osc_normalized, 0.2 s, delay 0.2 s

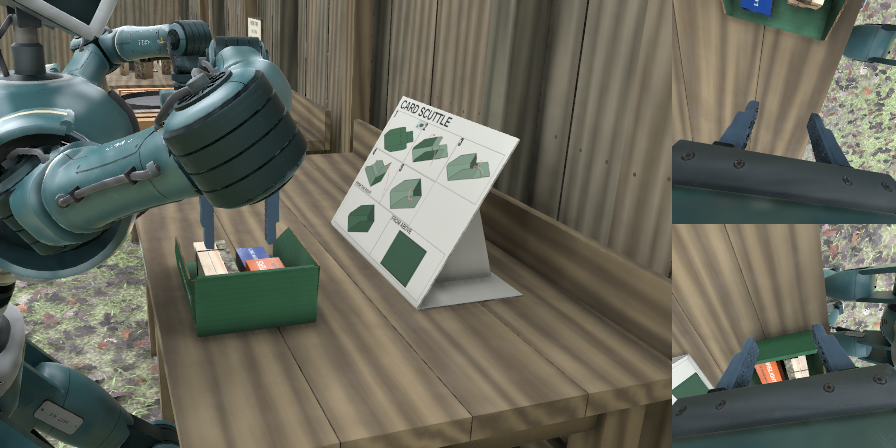R 260 -184 178, -1 0 -100, -100 2 1, 65. L 271 262 173, 1 0 -100, -100 2 -1, 59. Base. Camera 103 -971 474, 32 89 -33, 94 -33 3

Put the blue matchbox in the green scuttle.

done
